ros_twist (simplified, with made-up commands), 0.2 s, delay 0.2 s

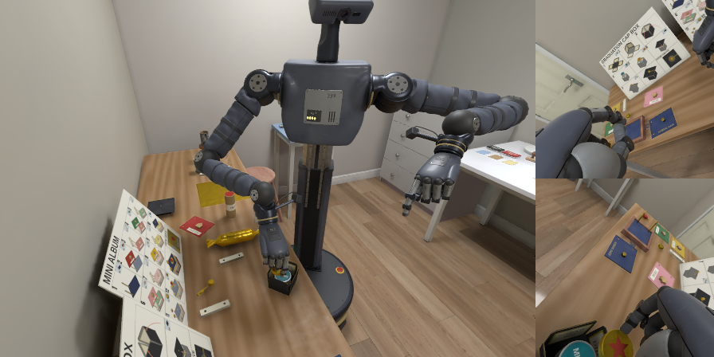R 493 -84 103, 0 0 -100, 87 49 0, 23, tips 15 20 124, 15 70 125, 6 45 63, -10 42 56, -22 41 51. L 453 260 333, 24 4 -97, -75 64 -16, 0, tips 33 -78 95, 29 -110 121, 5 -40 64, -9 -38 59, -21 -38 54. Base. Camera 1036 -13 711, -85 -17 -49, -19 98 0

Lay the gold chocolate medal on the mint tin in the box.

right_twist: {linear: {x: 0.000, y: -0.001, z: -0.003}, angular: {x: 0.00, y: 0.00, z: 0.00}}
right_gripper: {position: 0.008}
right_thumb: {thumb_x: 0.000, thumb_y: 0.000, thumb_z: 0.000}
right_index: {index_x: 0.000, index_y: 0.000, index_z: 0.000}
right_middle: {middle_x: 0.000, middle_y: 0.000, middle_z: 0.000}
right_ring: {ring_x: 0.000, ring_y: 0.000, ring_z: 0.000}
right_little: {little_x: 0.000, little_y: 0.000, little_z: 0.000}
left_twist: {linear: {x: 0.000, y: 0.000, z: 0.000}, angular: {x: 0.00, y: 0.00, z: 0.00}}
left_gripper: {position: 0.000}
left_thumb: {thumb_x: 0.000, thumb_y: 0.000, thumb_z: 0.000}
left_index: {index_x: 0.000, index_y: 0.000, index_z: 0.000}
left_middle: {middle_x: 0.000, middle_y: 0.000, middle_z: 0.000}
left_ring: {ring_x: 0.000, ring_y: 0.000, ring_z: 0.000}
left_little: {little_x: 0.000, little_y: 0.000, little_z: 0.000}
cmd_vel: {linear: {x: 0.000, y: 0.000}, angular: {z: 0.00}}
